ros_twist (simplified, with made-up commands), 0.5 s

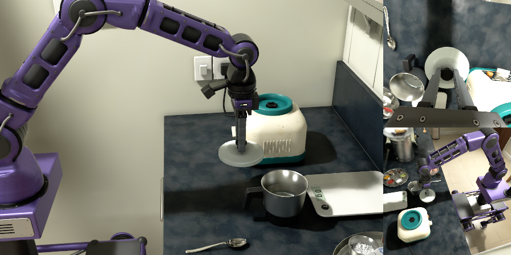R 584 41 141, 0 0 -100, -1 100 0, 27. Camera 435 -931 727, 3 88 -48, 100 -5 -4

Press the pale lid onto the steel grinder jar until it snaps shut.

twist: {linear: {x: 0.050, y: -0.032, z: 0.016}, angular: {x: 0.00, y: 0.00, z: 0.00}}
gripper: {position: 0.000}
